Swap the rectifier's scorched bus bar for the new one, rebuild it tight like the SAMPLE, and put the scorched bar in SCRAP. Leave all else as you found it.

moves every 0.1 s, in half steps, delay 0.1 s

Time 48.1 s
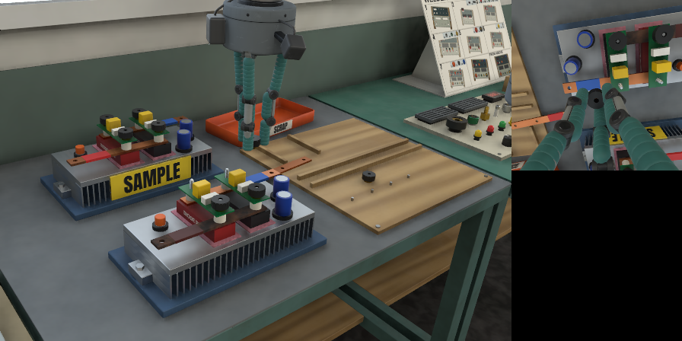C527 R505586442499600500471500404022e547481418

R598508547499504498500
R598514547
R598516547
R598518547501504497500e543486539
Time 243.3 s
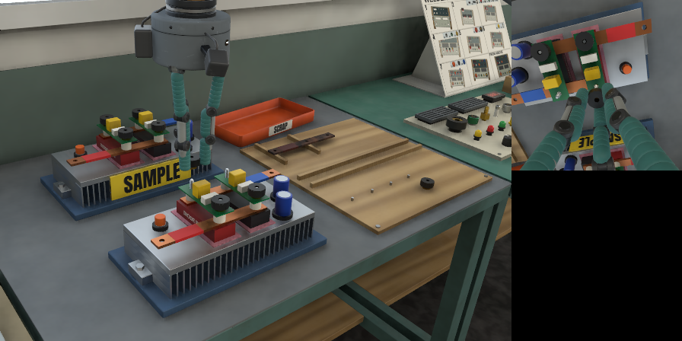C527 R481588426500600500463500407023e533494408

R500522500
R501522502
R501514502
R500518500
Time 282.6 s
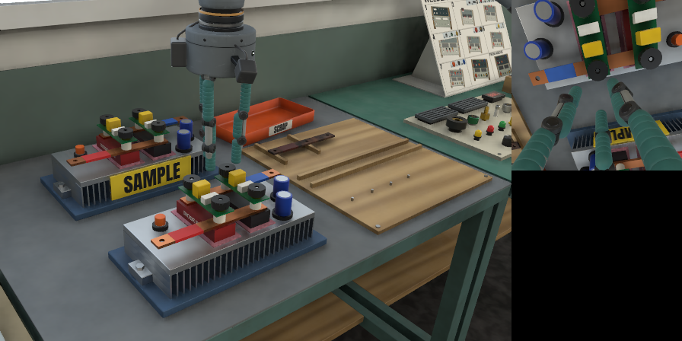C527 R489596444501600499464500407041e536496420

R532496477
R512500508
R490502523
R481502529
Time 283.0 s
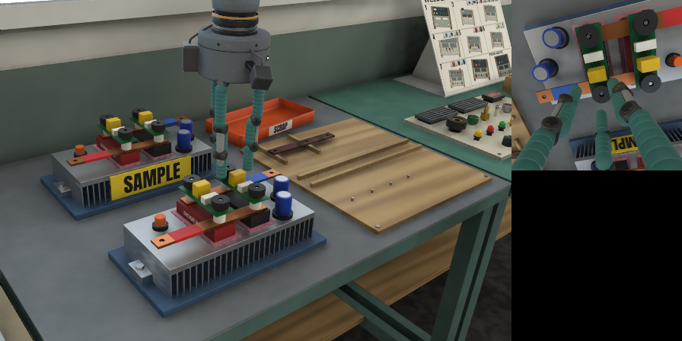C527 R494595439500600499464499407042e539492415

R489502537
R505502539
R518500536
R511500522
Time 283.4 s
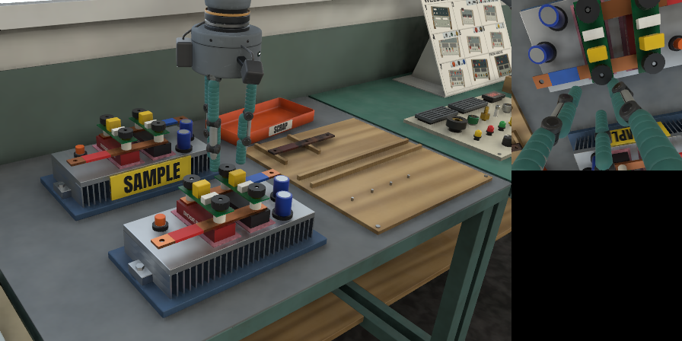C527 R492596445500600500464500407041e537494419

R478500500
R472500472
R502502445
R526500447
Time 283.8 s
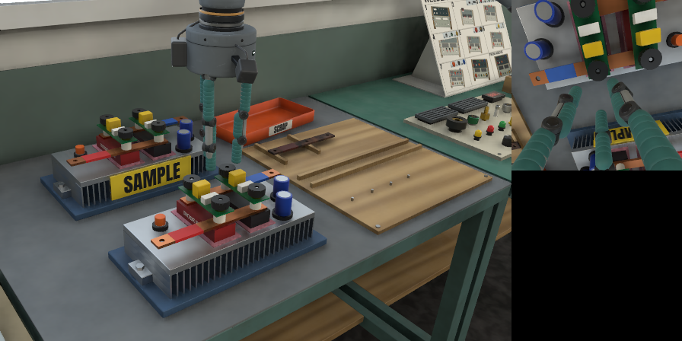C527 R489596443500600500464500407041e536495420

R530496477
R514500507
R490502523
R481502529
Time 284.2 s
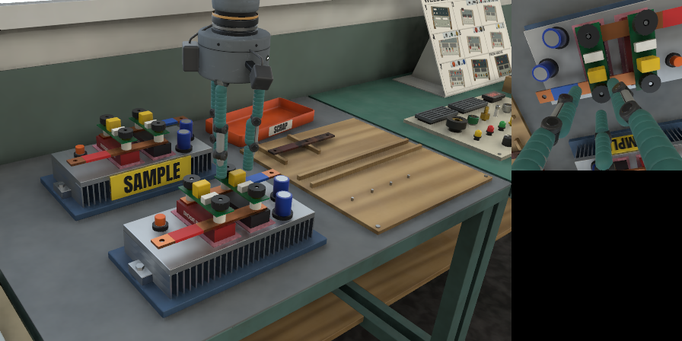C527 R494595439500600499464499407042e539491415

R489502537
R505502539
R518500536
R511500522
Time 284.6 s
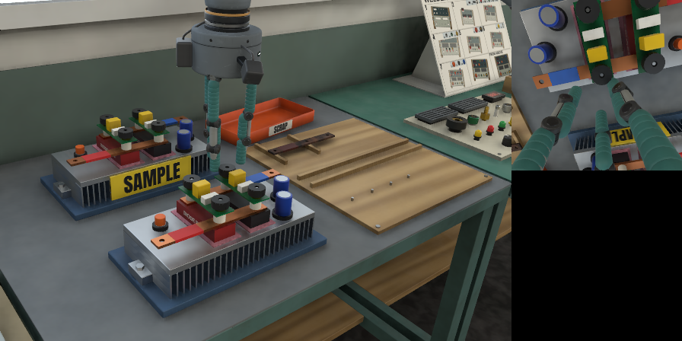C527 R492596445500600500464499407041e537494419

R478500500
R472500472
R502502445
R528500446
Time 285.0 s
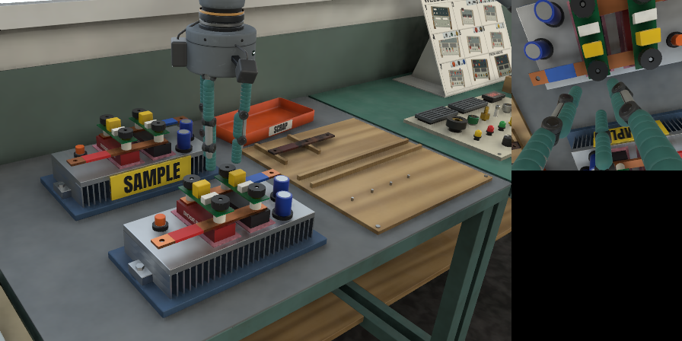C527 R489596443500600499464500407041e536495420

R530496477
R513498510
R490502523
R481502529
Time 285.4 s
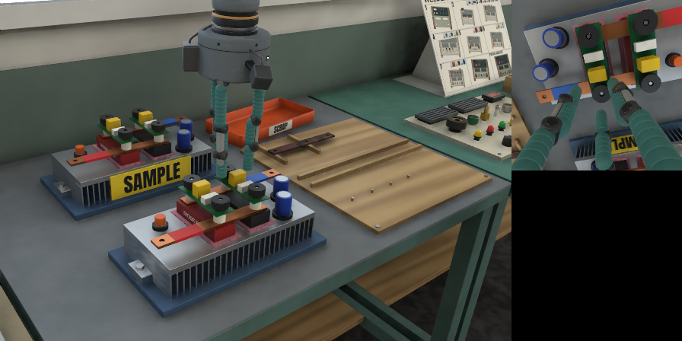C527 R494595439500600499464499407042e539491415

R489502537
R503502540
R518502536
R511500522
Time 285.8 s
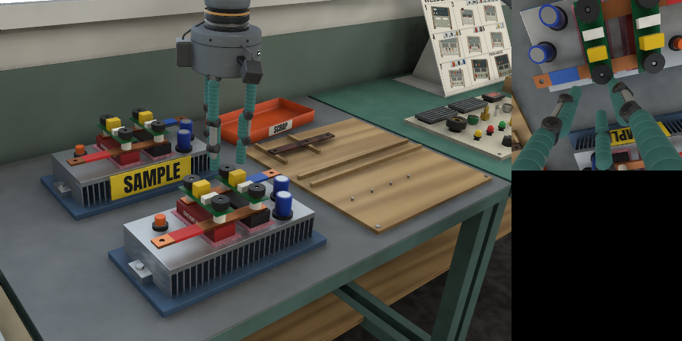C527 R492596445500600500464500407041e537494419

R478500500
R472500472
R502502445
R529500448
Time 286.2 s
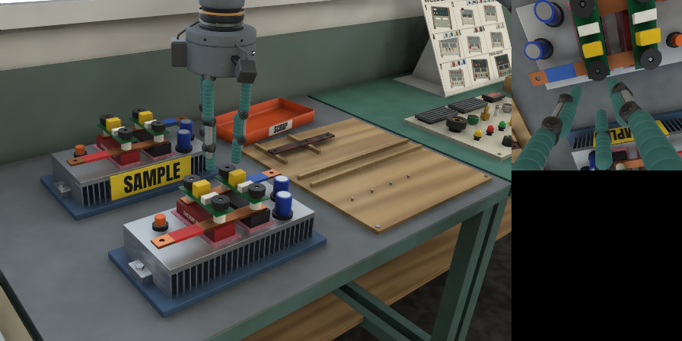C527 R489596443501600499464500407041e536495420

R530496477
R512500508
R489502521
R483502528
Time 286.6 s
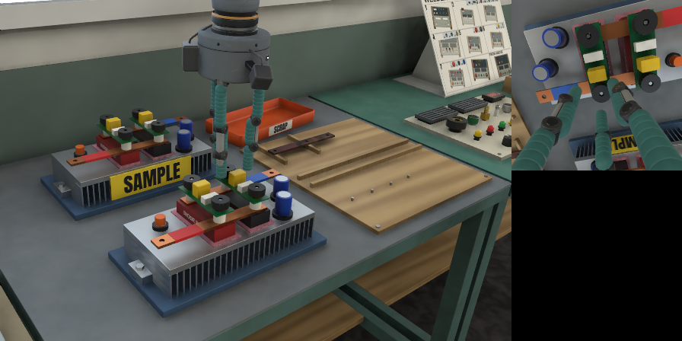C527 R494595439500600499464499407042e539491415

R489502537
R503502540
R517500538
R511500522502500499500
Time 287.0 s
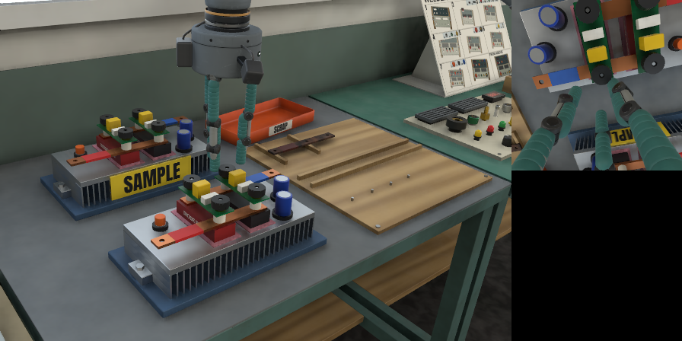C527 R492596445500600499464499407041e537494419

R478500500
R472500472
R502502445
R524500446
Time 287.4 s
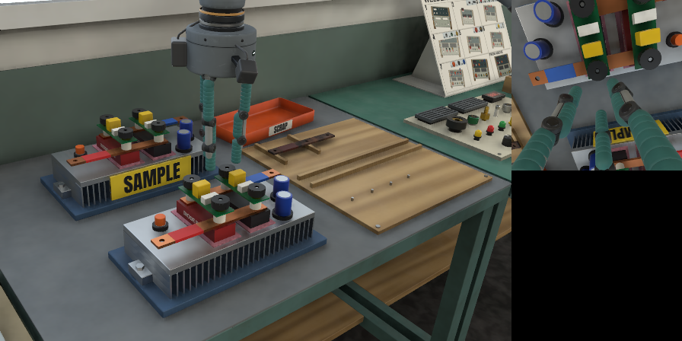C527 R489596443500600500464500407041e536495420

R518496469
R504500494
hold
hold
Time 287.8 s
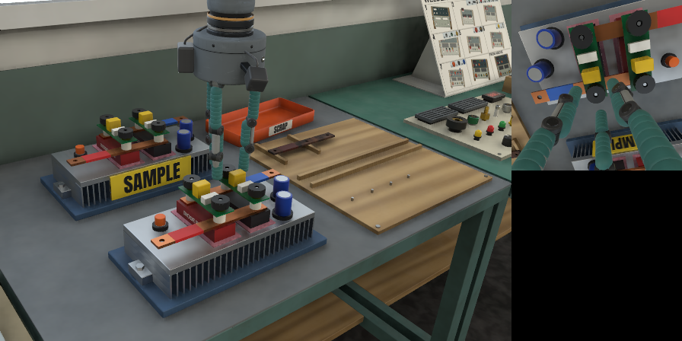C527 R492596438500600500464500407041e538492414

hold
R502498499
R500498500
hold
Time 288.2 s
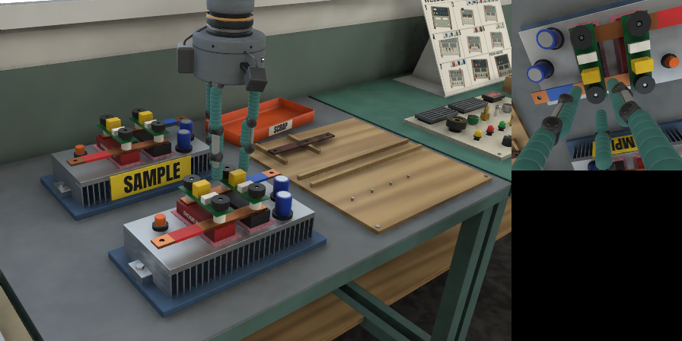C527 R492595437500600500464500407041e538492414

hold
R509500505
R513500512
R503500518
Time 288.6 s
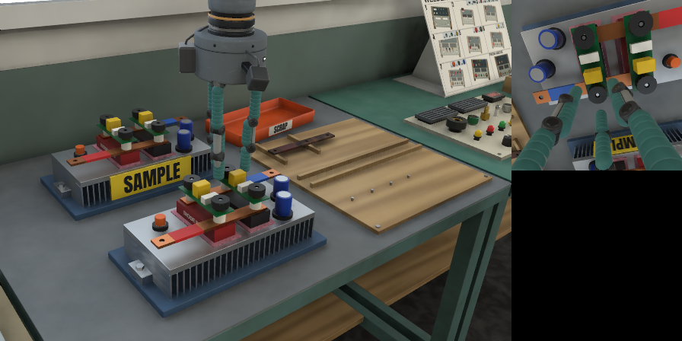C527 R493595438500600500464500407041e538491414

R487500522
R488500535
R499500541
R515500537
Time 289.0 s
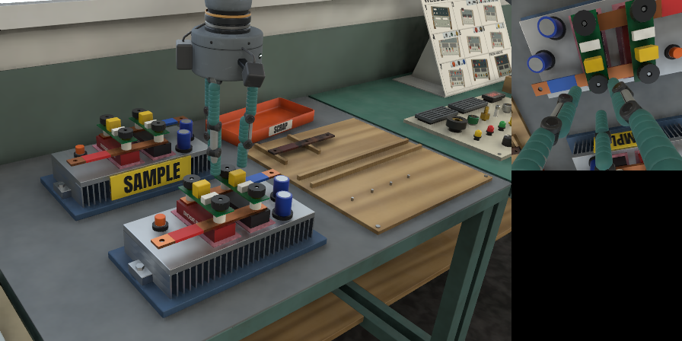C527 R491595442500600500464500407042e537493417

R528500532
R526500526
R507500517
R475500486
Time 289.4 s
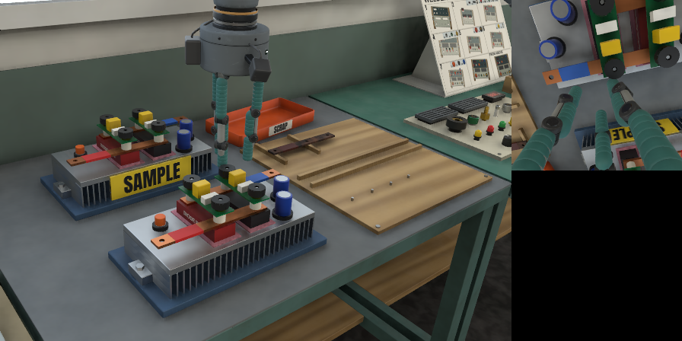C527 R494595448500600500463500407041e538493421

R459502456500498500500
R488500438500490500500
R527498444500484500500e518478454
R532496466500488500500
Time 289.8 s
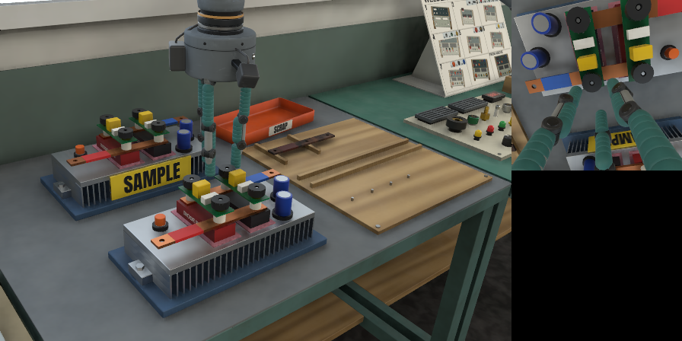C527 R490596439500600500468500405041e536494417

R513500489500494500500
R499502503
hold
hold
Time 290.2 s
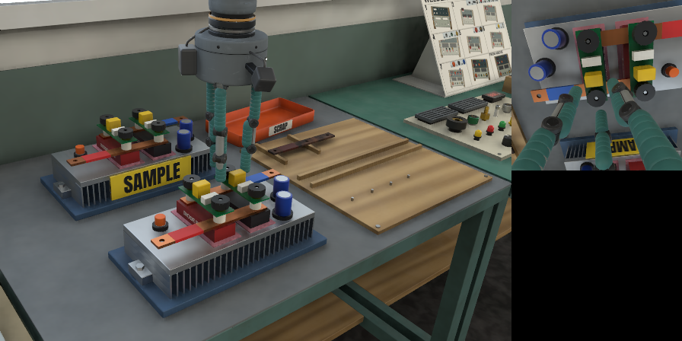C527 R493595436500600500472500404041e538492413

hold
R500500500500500500473
hold
hold
